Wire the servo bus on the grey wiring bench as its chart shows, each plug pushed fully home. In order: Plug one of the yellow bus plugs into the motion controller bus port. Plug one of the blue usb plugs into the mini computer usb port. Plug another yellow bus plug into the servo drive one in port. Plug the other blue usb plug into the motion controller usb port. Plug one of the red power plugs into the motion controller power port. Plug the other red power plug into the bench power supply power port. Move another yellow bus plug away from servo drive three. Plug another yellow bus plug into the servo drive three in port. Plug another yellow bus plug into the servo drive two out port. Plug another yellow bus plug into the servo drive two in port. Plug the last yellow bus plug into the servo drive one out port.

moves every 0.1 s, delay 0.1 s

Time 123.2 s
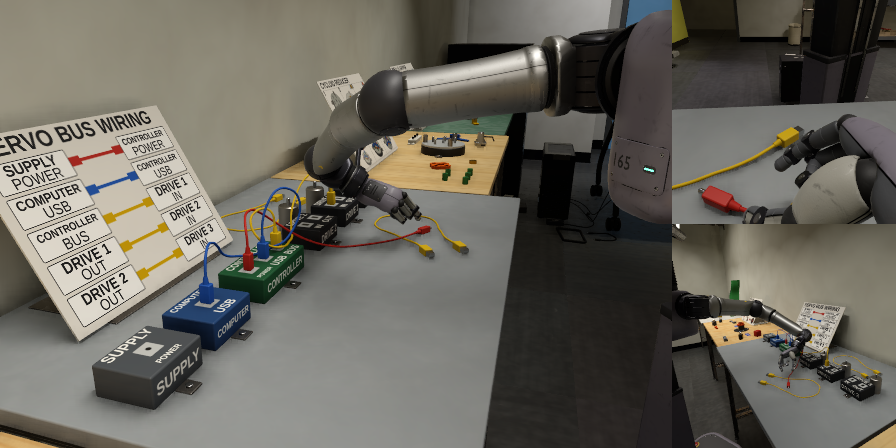C518 R534585520554568549568500426022t513515604i513563605m505537562r492534555e519523454

hold
R513498510e502506504
R523498520e503510511
R527505524501501500500e506515514
R521514519e507516515
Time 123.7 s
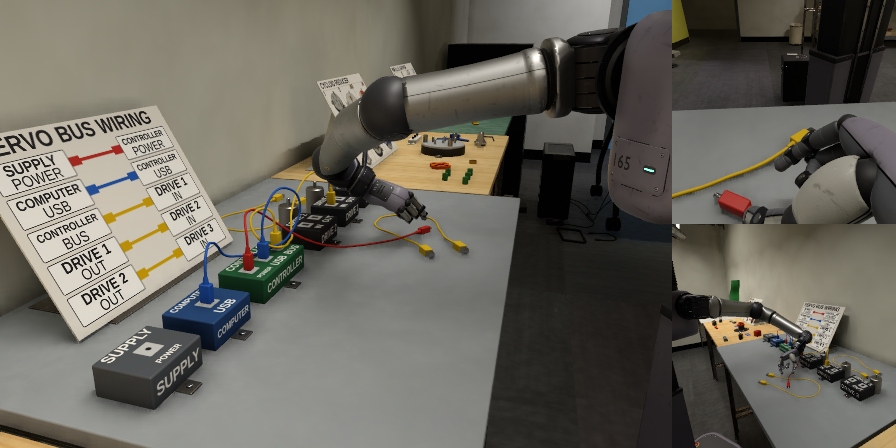C518 R539585524554568549568500426022t513515604i513563605m505537562r492534555e519525455

R512520510e506515515
R506521503500501500500e506514511
R502518500
R501514499t500501500i500499500
R501510499t500507499i500494499r500500499
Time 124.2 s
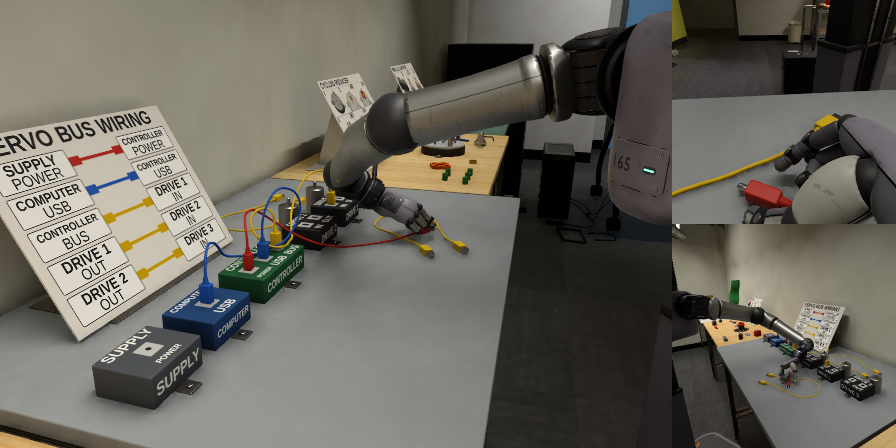C518 R543594528555568549567500425022t513516604i513563605m505537562r492534555e522532461

R500506499t500501500i500499500r499500500
Rt501508499i501493499m500500499r500500499
Rt500498500i500502500m500500501r500500501
Rm500500501
Rt499501501i499498501
